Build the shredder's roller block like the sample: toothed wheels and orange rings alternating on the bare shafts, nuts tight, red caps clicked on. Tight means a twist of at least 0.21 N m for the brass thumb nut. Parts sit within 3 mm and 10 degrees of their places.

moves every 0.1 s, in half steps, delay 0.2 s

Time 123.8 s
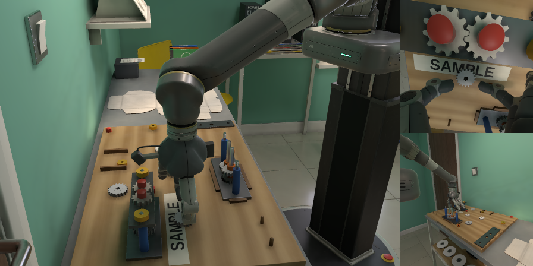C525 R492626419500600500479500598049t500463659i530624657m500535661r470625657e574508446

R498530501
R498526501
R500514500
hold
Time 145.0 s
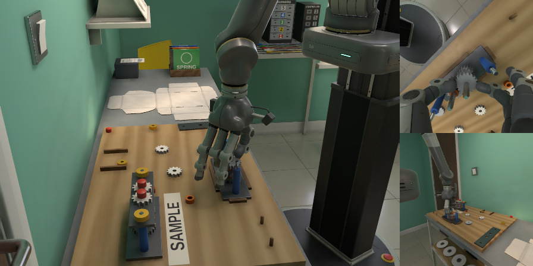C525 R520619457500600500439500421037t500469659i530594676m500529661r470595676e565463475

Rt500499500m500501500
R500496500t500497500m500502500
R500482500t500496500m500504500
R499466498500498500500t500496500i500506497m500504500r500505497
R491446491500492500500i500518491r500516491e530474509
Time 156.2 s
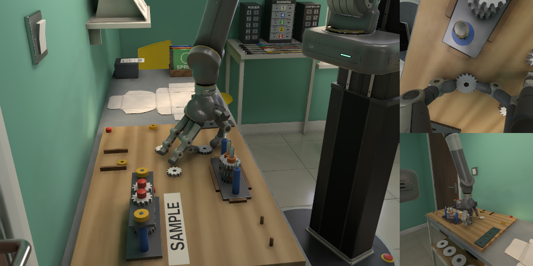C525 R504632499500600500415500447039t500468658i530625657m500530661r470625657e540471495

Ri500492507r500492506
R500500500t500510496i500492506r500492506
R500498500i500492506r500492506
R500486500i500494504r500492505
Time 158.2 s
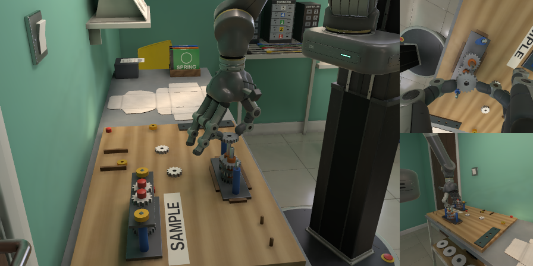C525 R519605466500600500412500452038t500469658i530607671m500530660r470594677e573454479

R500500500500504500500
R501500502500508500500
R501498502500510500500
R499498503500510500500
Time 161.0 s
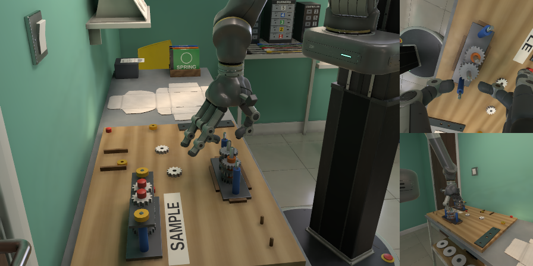C525 R518609473499600500412499453047t500464658i530615665m500534660r470610669e568455482

R484522603500448500500i500506494r500507494e440500570
R483526601500448500500i500505495
R483526601500450500500i500504496r500503497
R483526601500450500500i500503497
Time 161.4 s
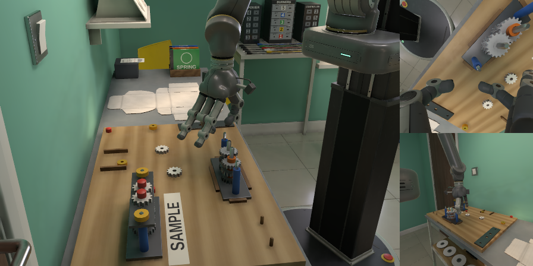C525 R514612494500600500436500423048t500463658i530621661m500534660r470622659e556454497

R483528601500450500500i500503497
R483530601500450500500r500504496
R483528601500452500500i500503497
R482526599500452500500i500503497
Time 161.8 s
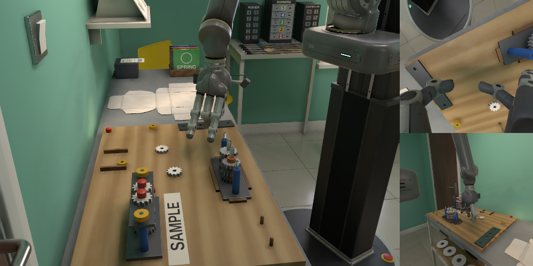C525 R510619517500600500470500405048t500463658i530619662m500534660r470622660e544456516

R482524592501454502500i500503497
R487518571501464502500i500504497
R492510548502476499500
R496502525
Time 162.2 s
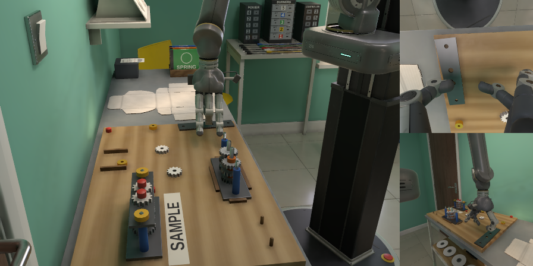C525 R507625538500600500507500400048t500463658i530616664m500534660r470622659e537461536

R499500507500498500500i500505496
Ri500505496
Ri500504496
R502502499
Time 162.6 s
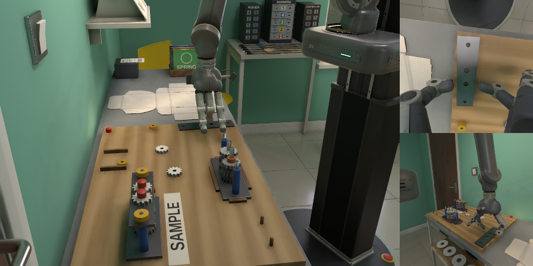C525 R505626545500600500519500402048t500463658i530621661m500534660r470622659e536463542

R502514499i500503497
R500526500i500503497
R500530500
R500524500
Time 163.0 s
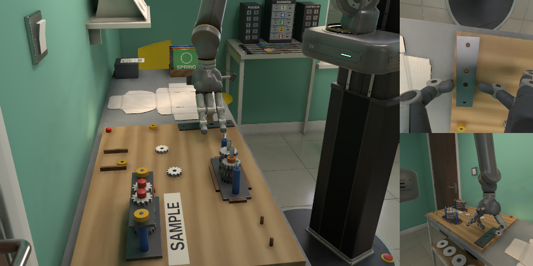C525 R506627545500600500519500402048t500463658i530621660m500534660r470622659e535464542

R500514500
R500504500i500503497
hold
hold
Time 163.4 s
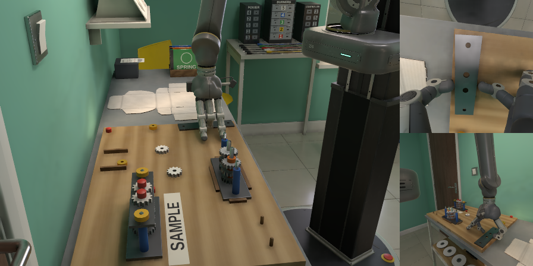C525 R506632545500600500519500402048t500463658i530621661m500534660r470622659e532468543

Rt500504500i500505496m500496500r500503497
Rm500495500
Rm500495500
Rt500505499m500495500r500503497
Rt500506499m500495500
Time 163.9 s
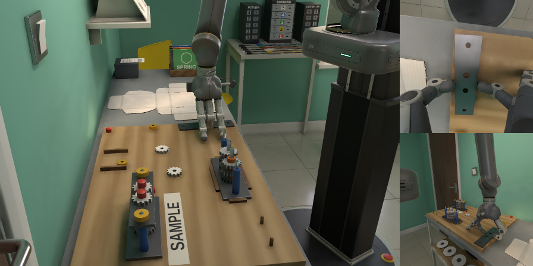C525 R506632545500600500519500402043t500465658i530621660m500532660r470622660e532468543

Rt500501500m500499500
Rt500505498i500499500m500491496r500502498
Rt500510495i500496503m500483492r500498501
Rt500513494i500493506m500478489r500495504
Ri500494505r500494505
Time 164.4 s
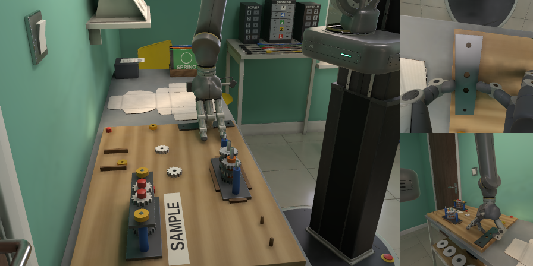C525 R506632545500600500519500402039t500467658i530622659m500530661r470620661e532468543

R500498500t500514494i500495504r500495504
R500496500i500495503r500496503
R500496500i500495503r500496503
R500494500
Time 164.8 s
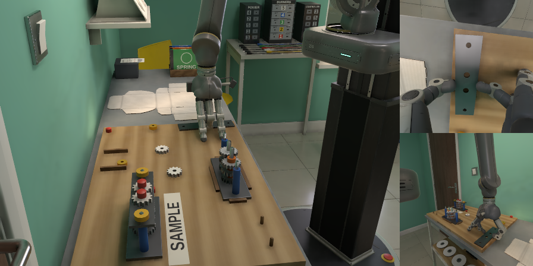C525 R506632545500600500519500402039t500468659i530613667m500530661r470613667e532468543

R499492503
R498480501i500501499r500498501
R500464496503504501500
R504444475503514501500
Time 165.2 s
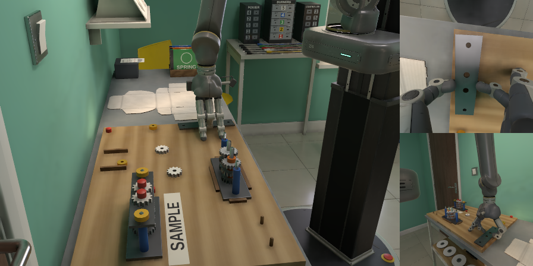C525 R506631545500600499519499402039t500468659i530605672m500530661r470610669e532467543

R508432452501526502500i500505497r500497502e545448441
R512436431500538500500r500495503
R514448417500546500500
R516460409500550500500r500498501
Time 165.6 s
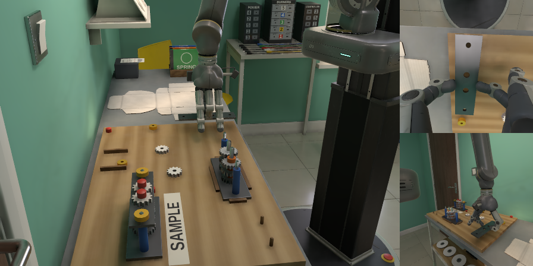C525 R506620540500600500508500400039t500468659i530603674m500530661r470607670e539458536

R517466406499550498500r500499501
R517470406499550498500
R516474404500552500500
R516478404502554499500r500504497
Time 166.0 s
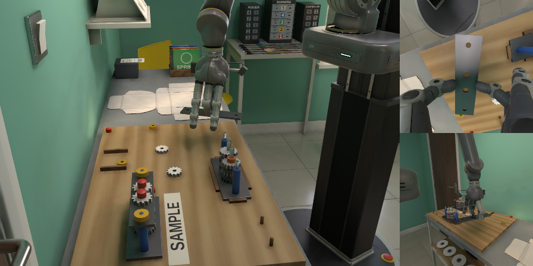C525 R510611520500600500470500404039t500468659i530607671m500530661r470604673e549451518

R516480404500554500500
R515482403500554500500
R517484403500554500500r500498501
R518488401500554500500r500495503e550512429
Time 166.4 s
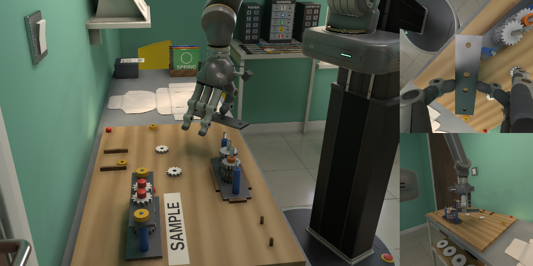C525 R513606499500600500434500425039t500468659i530607671m500530661r470605672e559449501

R517490403500554500500e549516432
R515494407498552501500e546518438
R516498413498548501500
R512504434500536500500
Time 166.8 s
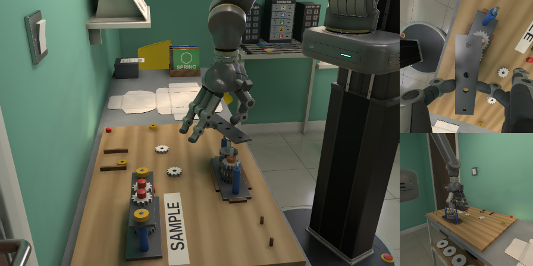C525 R517604478500600501409500459039t500468659i530607671m500530661r470603673e570452485

R506508458500522500500
R502506483498510501500
R501500497
hold
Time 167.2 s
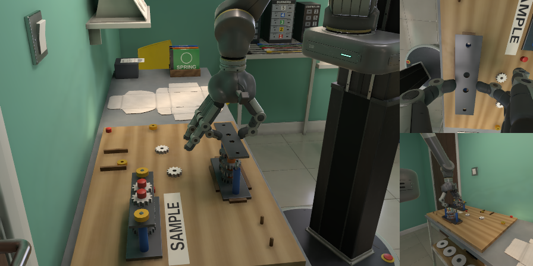C525 R519605462500600501401500486039t500468659i530607671m500530661r470602673e577456475

hold
R501498502500500496500
R499498503499500494500
R499498503499500494500
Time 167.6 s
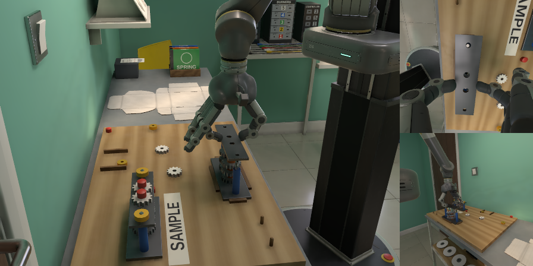C525 R519605462500600500401500487039t500468659i530607671m500530661r470602673e577456475

R500498500502500495500
R500504500
R500510500
R501514502
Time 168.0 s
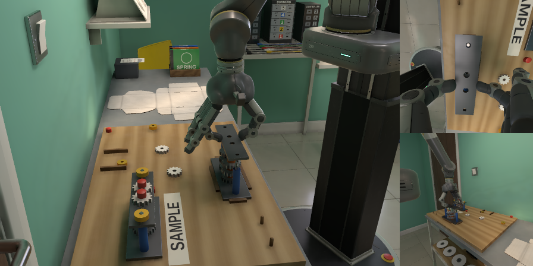C525 R519605462504600500401504488039t500468659i530607671m500530661r470602673e575457475

R501514502
R500516500
R500518500
R500518500
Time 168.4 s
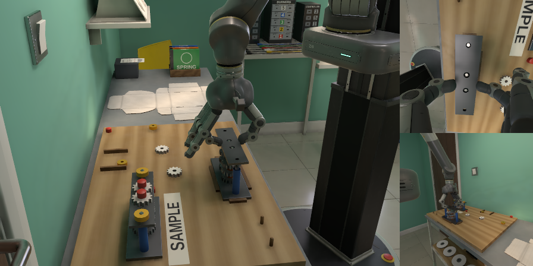C525 R520609462505600501401505487039t500468659i530607671m500530661r470602673e573459473

R500514500
R500506500
hold
hold
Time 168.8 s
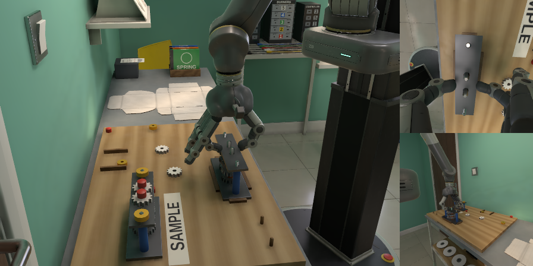C525 R520613462505600501401505487039t500468659i530607671m500530661r470602673e571462472

Rt500511495m500483493r500499500
Rt500504499m500494498
Rt500499500i500501500m500501500r500501500
R500494500t500497500m500502500
R500482500t500496500m500504500
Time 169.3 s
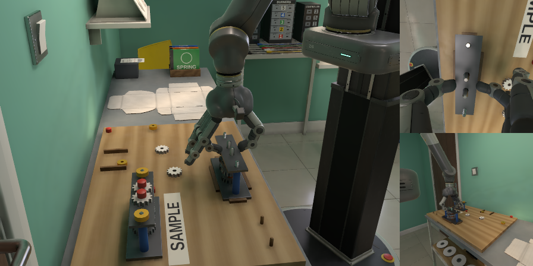C525 R520613462505600501401505488039t500468659i530607671m500530661r470601674e570462472

R497472504t500496500i500508494m500504500r500508495
R489462517t500498499i500513491
R475460534i500514490r500515489
R458472555500500500500t500500499i500510492r500510492
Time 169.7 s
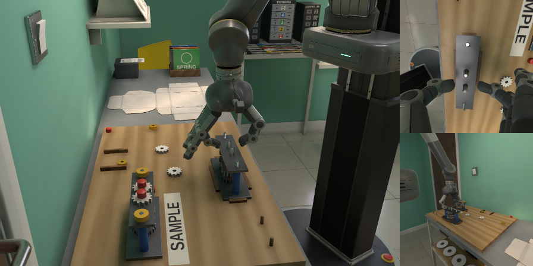C525 R519609463504600501401504487045t500464659i530611668m500533661r470607671e572460473

R444492572i500506495
R438506578500500500500r500505496e453508526
R439514580499500503500i500504496r500506495e449514524
R441518579i500502498m500500499r500505496
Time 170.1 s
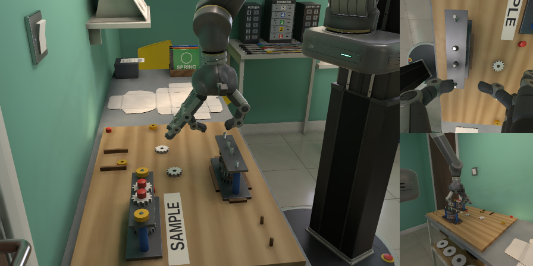C525 R509604476504600501401504487046t500464658i530622660m500534661r470614666e568457480

R441522579i500502498r500505496
R440524577i500504497r500505496
R440526577501500502500r500505496
R442526578i500502498r500505495
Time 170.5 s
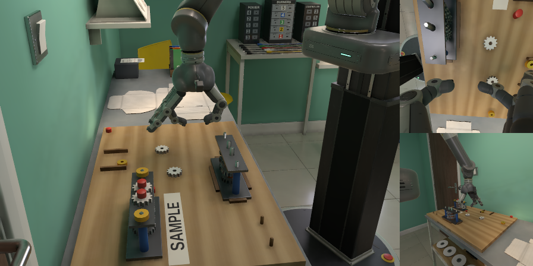C525 R496609493503600500401503487046t500464658i530622659m500533660r470618663e555461486

R442528578499500503500r500504496
R441528576r500504496
R441528576499500503500r500503497
R441528576500500504500e452540538
